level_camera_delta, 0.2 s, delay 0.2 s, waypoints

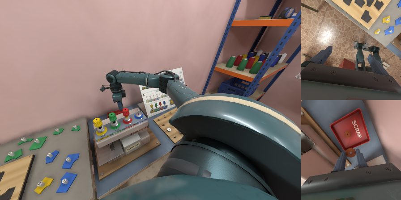R -196 437 508, 1 100 -1, -18 1 98, 31. L -436 228 -158, 0 100 0, 63 0 78, 110. Base. Head -51 37. Camera 1340, 0 60 80, 100 0 0

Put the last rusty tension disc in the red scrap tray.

R490550512501489501495 L500500500 B500501500 E501500
